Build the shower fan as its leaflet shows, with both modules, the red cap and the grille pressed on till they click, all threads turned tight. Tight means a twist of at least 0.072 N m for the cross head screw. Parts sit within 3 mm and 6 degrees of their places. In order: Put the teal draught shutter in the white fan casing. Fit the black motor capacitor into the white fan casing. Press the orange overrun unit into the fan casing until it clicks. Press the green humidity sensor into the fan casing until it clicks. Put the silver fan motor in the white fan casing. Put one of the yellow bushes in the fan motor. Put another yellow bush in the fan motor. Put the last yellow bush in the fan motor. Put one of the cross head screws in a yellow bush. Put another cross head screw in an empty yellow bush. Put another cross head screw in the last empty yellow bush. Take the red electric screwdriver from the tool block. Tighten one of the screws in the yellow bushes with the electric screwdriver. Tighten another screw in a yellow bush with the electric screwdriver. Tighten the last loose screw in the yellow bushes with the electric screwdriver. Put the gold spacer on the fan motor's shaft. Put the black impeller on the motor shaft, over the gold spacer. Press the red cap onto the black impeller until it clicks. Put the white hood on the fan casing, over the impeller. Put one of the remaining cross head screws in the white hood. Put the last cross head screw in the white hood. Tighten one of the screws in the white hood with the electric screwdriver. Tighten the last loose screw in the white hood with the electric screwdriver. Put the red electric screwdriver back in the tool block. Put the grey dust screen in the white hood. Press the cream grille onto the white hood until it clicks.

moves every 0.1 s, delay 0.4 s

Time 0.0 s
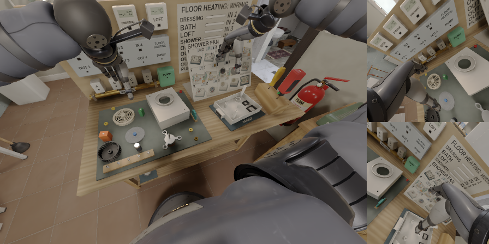C552 R543562369500600500455500589096t515488623i521606624m504606625r487607622l472604602e616523297 L452565338500600500545500411096t515512623i521394624m504394625r487393622l472396602e396531273 E473553

hold
Rm500498500
Ri498500500m500481499r500489501l500498501
Ri496500500m500456485r500458494l502476507
Ri495500500m502445462r502437467l506446496
Rm502460457r503451448l507440468
Ri498500500m502484470l505463455
Rl501490466
Rm500499494l500500486
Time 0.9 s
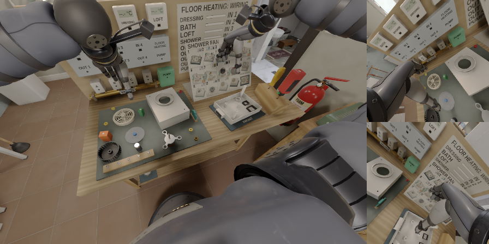C552 R543562369500600500455500589085t515488623i518605624m504571617r487575620l473588608e616523297 L452565338500600500545500411096t515512623i521394624m504394625r487393622l472396602e396531273 E473553

Rm500500495r500500495l500501494
Rm500500497
R503503499499498500500
R507508498498496500500
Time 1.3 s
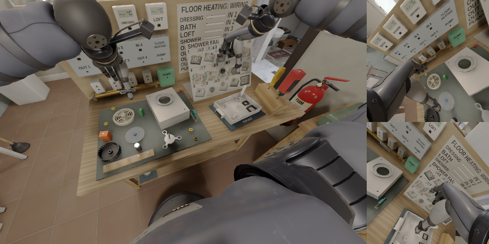C552 R543562369500600500455500589072t515488623i515605624m506544578r490540571l478538564e616523297 L452565338500600500545500411096t515512623i521394624m504394625r487393622l472396602e396531273 E473553

R510514498497493500500
R511520496496489499500e507525502
R508525494495485500500e506531504
R501528492494480501500e504538508
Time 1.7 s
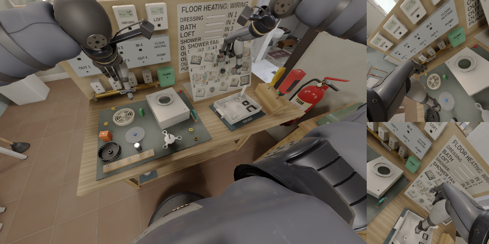C552 R544563369500600499453501588072t515488623i515606624m506544575r490540566l479539560e617524297 L452565338500600500545500411096t515512623i521394624m504394625r487393622l472396602e396531273 E473553

R493531491495475501500e499543515
R484531489496471501500
R474529487498467502500e488543524
R467526487499464503500e482538527
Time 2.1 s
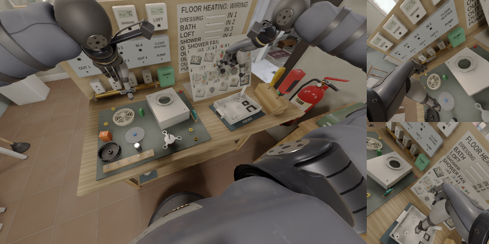C552 R547572367501600493438506578072t515488623i515606624m506544575r490540566l479539560e620536298 L452565338500600500545500411096t515512623i521394624m504394625r487393622l472396602e396531273 E473553

R462520486501462504500e477531529
R460514486503462504500e473525530
R461510486505465503500e472519528
R465506487505469503500e473512525
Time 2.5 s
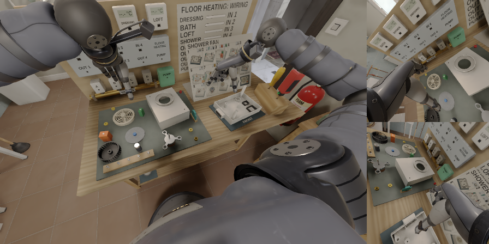C552 R539585362502599489409507542072t515488623i515606624m506544575r490540566l479539560e617555306 L452565338500600500545500411096t515512623i521394624m504394625r487393622l472396602e395531273 E473553

R471503489504474503500e477507520
R479501491504480502500e482503515
R487500494503488502500e489501509
R494500497501495501500e495500504
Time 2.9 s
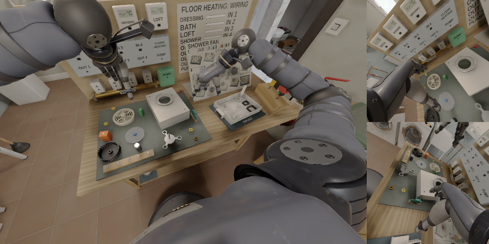C552 R522591356502600495401502489072t515488623i515606624m506544575r490540566l479539560e606566318 L452565338500600500545500411096t515512623i521394624m504394625r487393622l472396602e396531273 E473553

hold
hold
hold
Rt500501500i500499500
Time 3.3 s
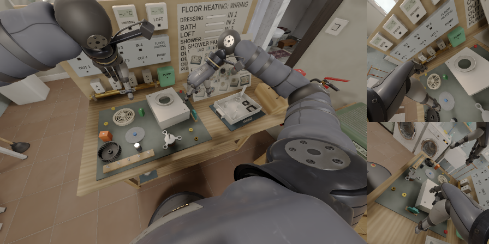C552 R514591353500600500407500464072t515488623i515606624m506544575r490540566l479539560e599568325 L452565338500600500545500411096t515512623i521394624m504394625r487393622l472396602e396531273 E473553

R500502500t500509502i500492502
R500506500t500512501i500488501
R500517500t500515501i500485501
R500527500t500511500i500488500
R500527499t500511500i500488500
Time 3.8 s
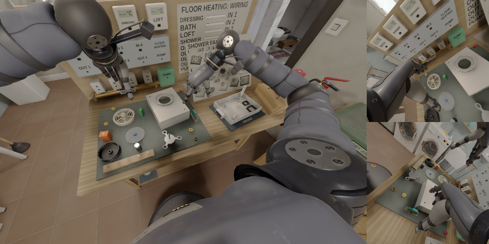C552 R514592353500600500407500464070t515489623i515604624m506544575r490540566l479539560e598568325 L452565338500600500545500411096t515512623i521394624m504394625r487393622l472396602e396531273 E473553

R500520499t500512500i500488500
R500510500t500511500i500488500
Rt500510500i500488500
Rt500509500i500489500
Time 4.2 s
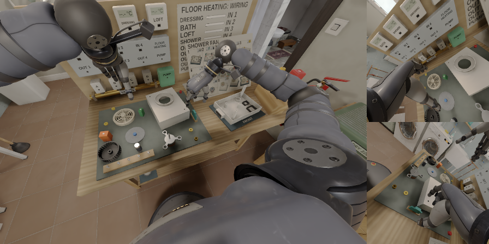C552 R514600353500600500407500464045t515505625i515587625m506544575r490540566l479539560e599570324 L452565338500600500545500411096t515512623i521394624m504394625r487393622l472396602e396531273 E473553

Rt500509500i500495500
Rt500502500
Rt500506498i500491498m500500499r500500499l500500499
Rt500503500i500497500m500500499r500501500
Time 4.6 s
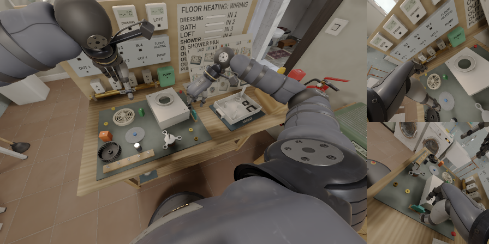C552 R514604353500600500407500464024t515519625i516571626m506544575r490540566l479539560e600571323 L452565338500600500545500411096t515512623i521394624m504394625r487393622l472396602e396531273 E473553

Rt500508498i500493498r500500499
Rt501517495i502486495m500500497r500500497l501501498
Rt500502500i500499500m500500501r499500500l501500500
Rt501505499i501495499m500500499r500500499l500500499
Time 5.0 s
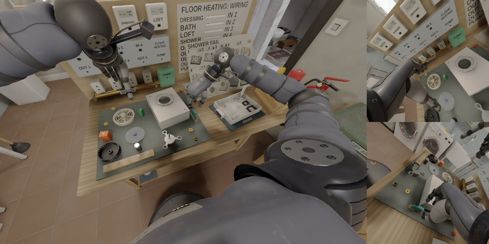C552 R514604353500600500407500464013t515526624i516564625m506544574r490540566l478539559e600571323 L452565338500600500545500411096t515512623i521394624m504394625r487393622l472396602e396531273 E473553

Rt499491503i498511503m500500502r500500502l500500502
R500501499l500500501
R499504498
R499509497
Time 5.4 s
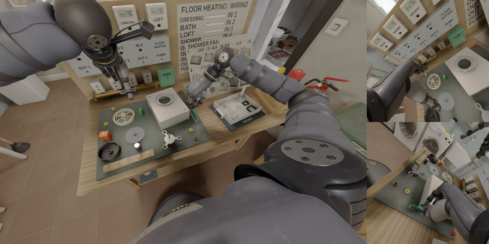C552 R514604353500600500407500464000t516535622i516557623m506544573r490540565l479539558e600571323 L452565338500600500545500411096t515512623i521394624m504394625r487393622l472396602e396531273 E473553

R499515497
R500519499
R500517500
R500513500
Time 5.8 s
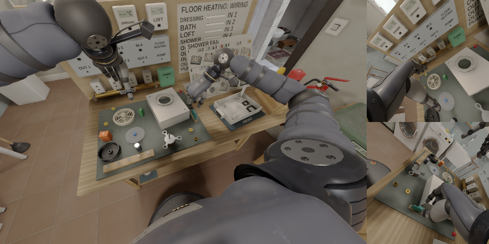C552 R514605352500600500407500464010t515529624i515565625m506544574r490540566l479539559e600571323 L452565338500600500545500411096t515512623i521394624m504394625r487393622l472396602e396531273 E473553

R500507500
hold
hold
Rt500505500i500497500
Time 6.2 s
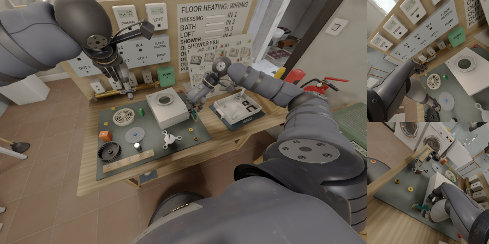C552 R514612352500600500407500464011t515528624i515565625m506544574r490540566l479539559e600573322 L452565338500600500545500411096t515512623i521394624m504394625r487393622l472396602e396531273 E473553

Rt500506500i500496500
Ri500496500
Rt500505500i500496500
Rt500504500i500496500
Rt500504500i500495500
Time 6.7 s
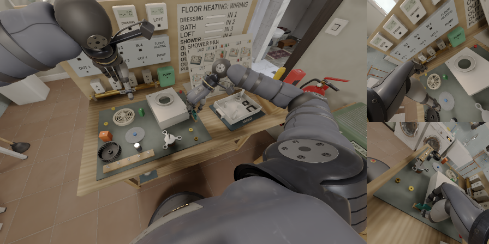C552 R514613352500600500407500464010t515529624i515565625m506544574r490540566l479539559e601574322 L452565338500600500545500411096t515512623i521394624m504394625r487393622l472396602e396531273 E473553

Rt500505500i501495500
Rt500503499i500497499
Rt501508497i501493497m500500498r500500498l500500499
Rt501513495i502487495m500500497r500500497l501500497
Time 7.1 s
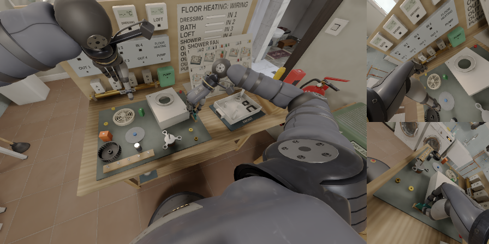C552 R514613352500600500407500464000t515536624i516559625m506544574r490540566l479539559e601574322 L452565338500600500545500411096t515512623i521394624m504394625r487393622l472396602e396531273 E473553

Rt501514495i502487495m500500497r500500497
Ri502486495m500500497r500500497l501501497
Rm500500497r500500497
Rt502514495m500500497r500500497l500500498
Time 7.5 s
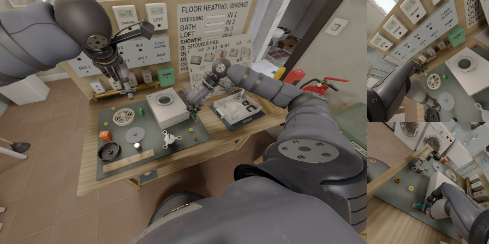C552 R514613352500600500407500464000t515537625i516558625m506544574r490540566l479539559e601574322 L452565338500600500545500411096t515512623i521394624m504394625r487393622l472396602e396531273 E473553

Rm500500497r500500497l500500498
hold
R500497500m500500497r500501497l500501498
R500493500
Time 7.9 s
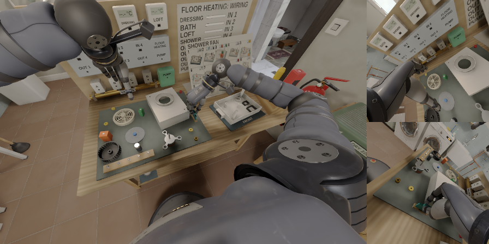C552 R514613352500600500407500464000t515538624i516557625m506544570r490540562l479540555e601574322 L452565338500600500545500411096t515512623i521394624m504394625r487393622l472396602e396531273 E473553

R499488500m500500497l500501498
R500487499m500500497r499501499
R500491499
R500496500
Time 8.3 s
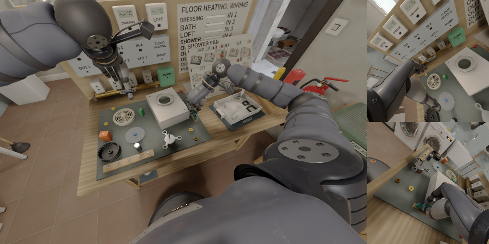C552 R514613352500600500407500464000t515538624i516557625m506544567r490540558l479540553e601573322 L452565338500600500545500411096t515512623i521394624m504394625r487393622l472396602e396531273 E473553

Rm500501499r500502499
hold
hold
R500497500e501495500 L500497499
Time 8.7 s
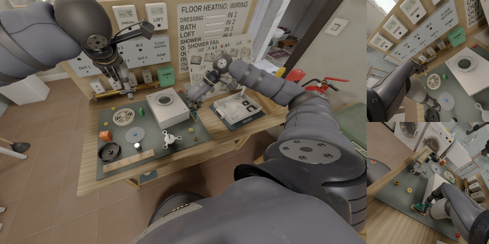C552 R514608352500600500407500464000t515538624i516557625m507544563r490541557l478541551e600572322 L452565338500600500545500411096t515512623i521394624m504394625r487393622l472396602e396531273 E473553

R500492500e501490500 L500492499e500493500
R500487500e501486500 L500486500e500487500
R500482499e500483500 L500482500e500482500
R500477499e500479500 L500477500e500478500
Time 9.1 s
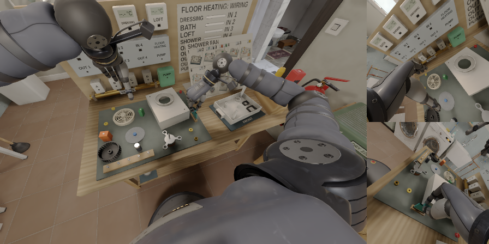C552 R514608352500600500407500464000t515538624i516557625m507545562r490543556l478541551e600572322 L452565338500600500545500411096t515512623i521394624m504394625r487393622l472396602e396531273 E473553

R500473500e500477500 L500473499e501476500
R500474500e500477500 L500475499e501477500
R500476500e500478500 L500477500e500478500
R500479500e500478500 L500478500e500478500
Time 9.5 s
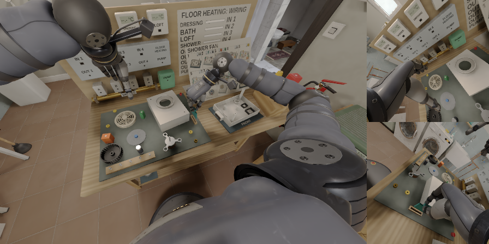C552 R514608352500600500407500464000t515538624i516557625m507545562r490543556l478541551e600573322 L452564338500600500545500411096t515512623i521394624m504394625r487393622l472396602e396532273 E473553

R500479500e500478500 L500478500e500478500
R500479500e500478500 L500479500e500478500
R500478500e500478500 L500478500e500478500
R500478500e500478500 L500478500e500478500
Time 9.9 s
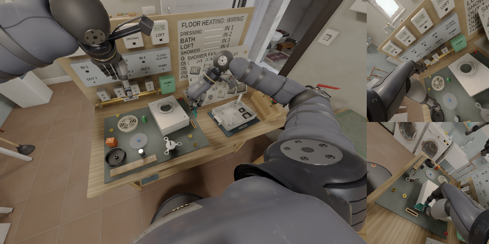C552 R514606352500600500407500464000t515538624i516557625m507545562r490543556l478541551e600573323 L452563338500600500545500411096t515512623i521394624m504394625r487393622l472396602e396532273 E473553

R500478499e500479500 L500478499e500478500
R500479499e500479500 L500479499e500479500
R500479500e500479500 L500479500e500480500
R500479500e500479500 L500480500e500480500
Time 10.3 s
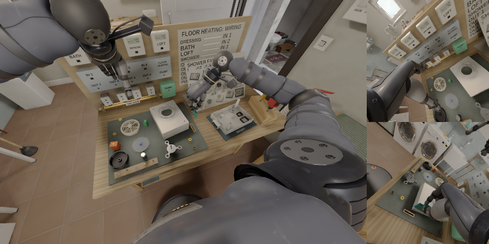C552 R514606352500600500407500464000t515538624i516557625m507545562r490543556l478541551e600573323 L452563338500600500545500411096t515512623i521394624m504394625r487393622l472396602e396532273 E473553

R500479500e500480500 L500480500e500479500
R500480500e500480500 L499479500e500479500
R500480500e500479500 L499479500e500479500
R499480500e500479500 L500480499e500480500
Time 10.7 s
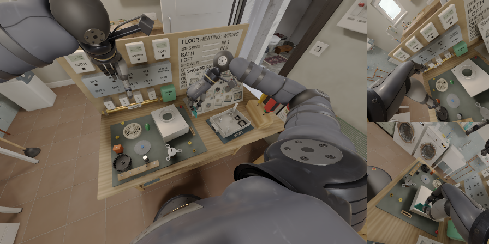C552 R514606352500600500407500464000t515538624i516557625m507545562r490543556l478541551e600572323 L452563338500600500545500411096t515512623i521394624m504394625r487393622l472396602e396531273 E473553

R499480500e500480500 L500481499e500480500
R500484499e501481499 L500484500e499482500
R500490499e501485499 L500489500e499487500
R500495500 Le499494500
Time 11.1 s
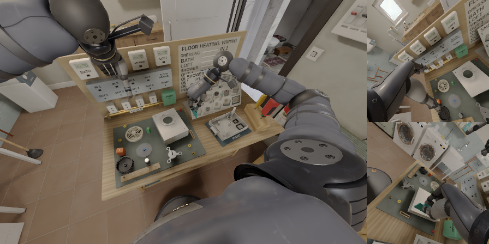C552 R514607352500600500407500464000t515538624i516557625m507545562r490543556l478541551e600573323 L452563338500600500545500411096t515512623i521394624m504394625r487393622l472396602e396531273 E473553

hold
hold
hold
hold
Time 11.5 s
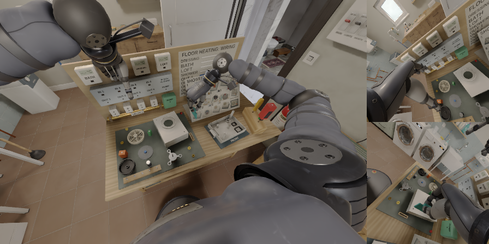C552 R514608352500600500407500464000t515538624i516557625m507545562r490543556l478541551e600572323 L452565338500600500545500411096t515512623i521394624m504394625r487393622l472396602e396531273 E473553

R503497500500502501500
R506495501500504501500
R506497501500509500500
R504501500500515500500
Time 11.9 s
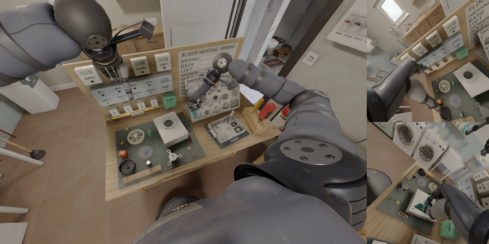C552 R514608352500600500407500464000t515538624i516557625m507545562r490543556l478541551e600572322 L452565338500600500545500411096t515512623i521394624m504394625r487393622l472396602e396531273 E473553

R505505501500518500500
R507508502500519500500
R508509502500519500500
R508509502500518500500
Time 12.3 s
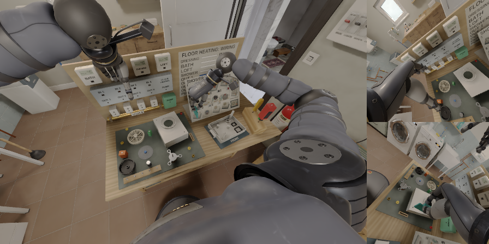C552 R516607353500600500404500473000t515538624i516557625m507545562r490543556l478541551e603570321 L452565338500600500545500411096t515512623i521394624m504394625r487393622l472396602e396531273 E473553

R508509502500518500500
R508509502500519500500
R508508502500519500500
R508508502500518500500
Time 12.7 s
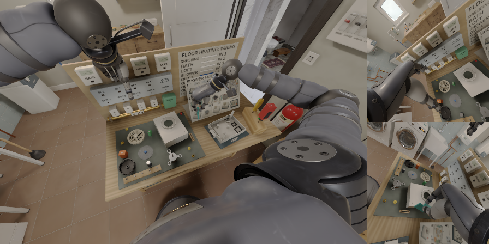C552 R519611353500600500400500501000t515538624i516557625m507545562r490543556l478541551e609566315 L452565338500600500545500411096t515512623i521394624m504394625r487393622l472396602e396531273 E473553

R508509502501518500500
R508509502500519500500
R509508502500519500500
R508509502500519500500
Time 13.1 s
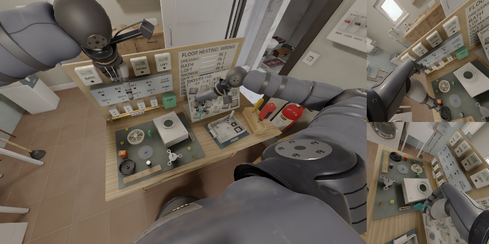C552 R522615354500600500404500529000t515538624i516557625m507545562r490543556l478541551e614562310 L452565338500600500545500411096t515512623i521394624m504394625r487393622l472396602e396531273 E473553

R508509502500519500500
R508509501500519500500
R508509502500519500500
R508509502500519500500
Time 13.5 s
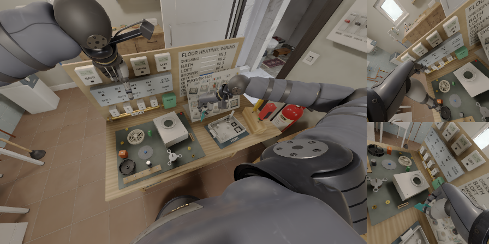C552 R526619355500600500416500554000t515538624i516557625m507545562r490543556l478541551e616558307 L452565338500600500545500411096t515512623i521394624m504394625r487393622l472396602e396531273 E473553

R508509502500519500500
R508509502501519500500
R508509502500519500500
R508509502500519500500
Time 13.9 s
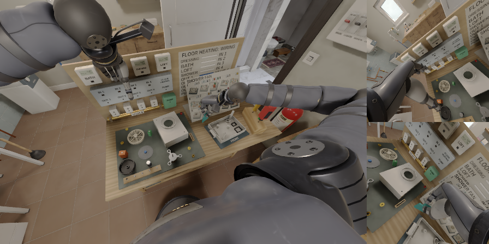C552 R529623356499600500435500576000t515538624i516557625m507545562r490543556l478541551e617557306 L452565338500600500545500411096t515512623i521394624m504394625r487393622l472396602e396531273 E473553

R508509502500518499500
R508509502500518499500
R508509502500519500500
R508509502500519500500
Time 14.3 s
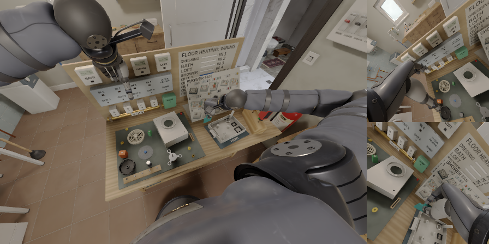C552 R533627357499600500459499591000t515538624i516557625m507545562r490543556l478541551e617558306 L452565338500600500545500411096t515512623i521394624m504394625r487393622l472396602e396531273 E473553

R508509502500519499500
R508509502500519499500
R508509502500518500500
R508509502500518500500
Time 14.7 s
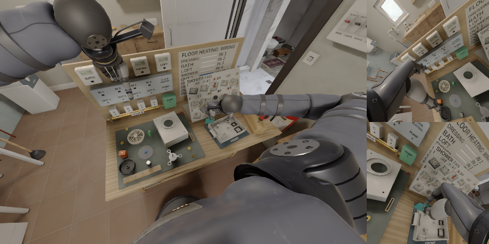C552 R536631358499600500486500599000t515538624i516557625m507545562r490543556l478541551e616563307 L452565338500600500545500411096t515512623i521394624m504394625r487393622l472396602e396531273 E473553

R508509502500519500500
R508509502500519500500
R508509502500518499500e491511507
R508509502500518499500
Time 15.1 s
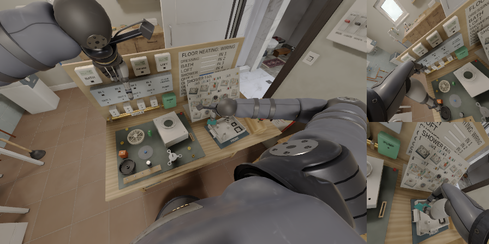C552 R540635359499600500513500599000t515538624i516557625m507545562r490543556l478541551e613568309 L452565338500600500545500411096t515512623i521394624m504394625r487393622l472396602e396531273 E473553

R508508502500519500500
R508509502500519500500
R508509502500519499500
R508509502500519499500
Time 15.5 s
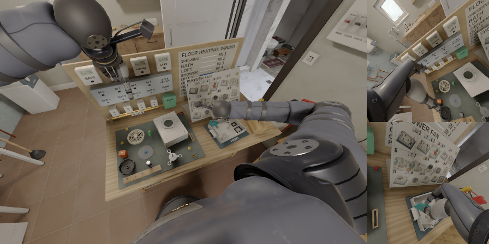C552 R544639360500600501541500591000t515538624i516557625m507545562r490543556l478541551e610574312 L452565338500600500545500411096t515512623i521394624m504394625r487393622l472396602e396531273 E473553

R508509502500518500500
R508509502500518500500
R508508502500518500500
R507508502500516500500
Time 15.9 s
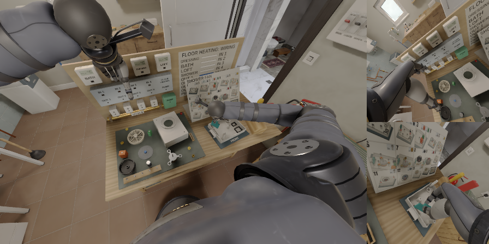C552 R547642361500600501565499576000t515538624i516557625m507545562r490543556l478541551e606579314 L452565338500600500545500411096t515512623i521394624m504394625r487393622l472396602e396531273 E473553

R506506501500513499500
R504504501500509499500
R502502501500505500500
hold
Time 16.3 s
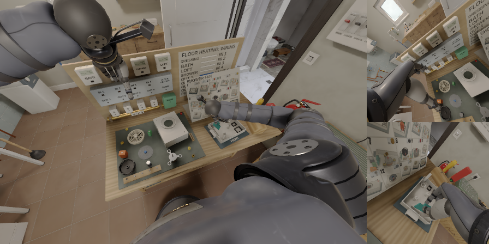C552 R551646362500600501583500556000t515538624i516557625m507545562r490543556l478541551e602585315 L452565338500600500545500411096t515512623i521394624m504394625r487393622l472396602e396531273 E473553

hold
hold
hold
hold
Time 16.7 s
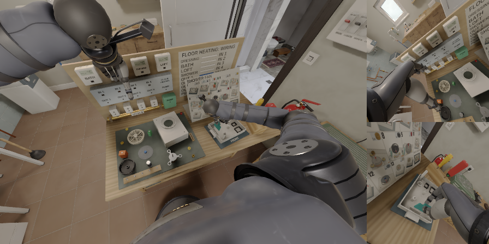C552 R552648363500600500589499546000t515538624i516557625m507545562r490543556l478541551e600587315 L452565338500600500545500411096t515512623i521394624m504394625r487393622l472396602e396531273 E473553

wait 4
R500506499500501498500
R499512499500503496500
R499518499500503496500
R499520500
R500517500
R500511499
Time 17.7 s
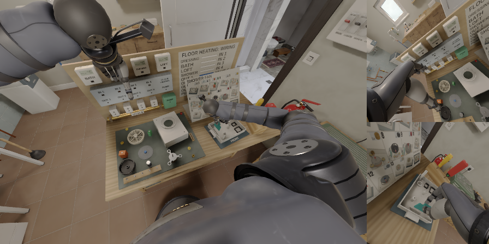C552 R552649362501600500589499546000t515538624i516557625m507545562r490543556l478541551e600588315 L452565338500600500545500411096t515512623i521394624m504394625r487393622l472396602e396531273 E473553

R500508499
R500507500
R500507500
R500508500
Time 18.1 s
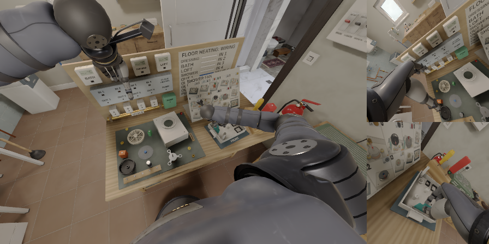C552 R552657362505600500590495543000t515538624i516557625m507545562r490543556l478541551e597592315 L452565338500600500545500411096t515512623i521394624m504394625r487393622l472396602e396531273 E473553

R500509500e499500501
R500508499
R500504500
hold
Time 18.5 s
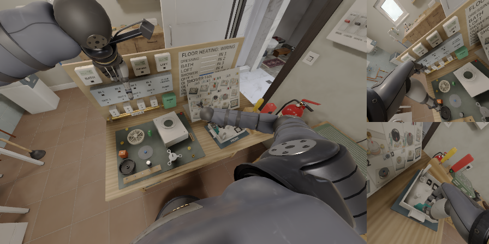C552 R552660362505600500590495543000t515538624i516557625m507545562r490543556l478541551e596594315 L452565338500600500545500411096t515512623i521394624m504394625r487393622l472396602e396531273 E473553

hold
Rt502510497i502490497
Rt501503499i501496499
Rt500499500i500501500
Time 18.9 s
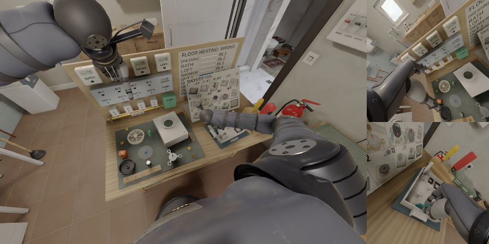C552 R552663362505600500590495543000t515538624i516557625m507545562r490543556l478541551e595594315 L452565338500600500545500411096t515512623i521394624m504394625r487393622l472396602e396531273 E473553

Rt500498500i500502500
Rt500497500i499503500
Rt500496500i499504500
Rt500496500m500500501
Rt500497500m500500502r500499502l501498503
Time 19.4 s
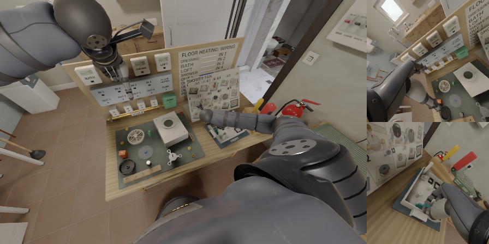C552 R552663362505600500590495543000t515537624i516558626m507545562r490543556l478541551e595594315 L452565338500600500545500411096t515512623i521394624m504394625r487393622l472396602e396531273 E473553

Rm500498507r500498506l500498505
Rt500499500m500497506r500499504
R500498500m500499507r500497504
R498489500r500498504l501500502
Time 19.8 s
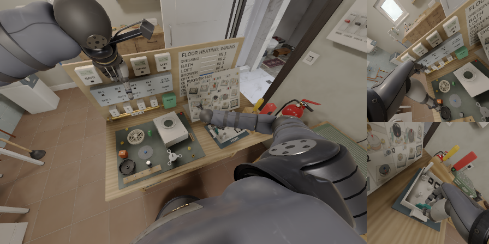C552 R552663362505600500590495543006t515532624i515562626m507545563r490543556l478541551e595594315 L452565338500600500545500411096t515512623i521394624m504394625r487393622l472396602e396531273 E473553

R494480500500499500500t500496500i500503500m499501504
R484481501500495500500t500490500i500509500l501500502
R474487502500491500500m500500502r500501501l500500502
R462492503500486500500r500501501
